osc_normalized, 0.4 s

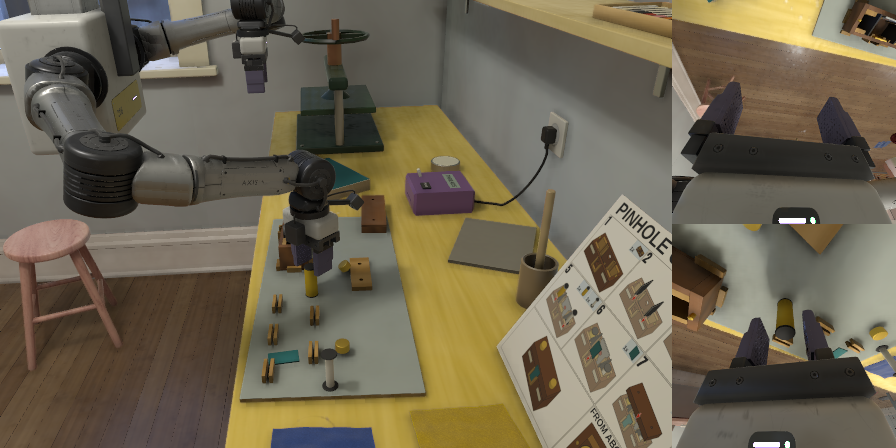R 501 -419 79, 0 0 -100, 67 -74 0, 44. L 395 -9 322, 0 0 -100, 0 -100 0, 94. Base. Camera 507 -1302 607, 4 89 -46, 100 -6 -3

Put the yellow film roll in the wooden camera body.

[0.006, -0.002, -0.026, 0.000, 0.000, 0.000, 0.92, 0.000, 0.000, 0.000, 0.000, 0.000, 0.000, -1.00, 0.000, 0.000, 0.000]
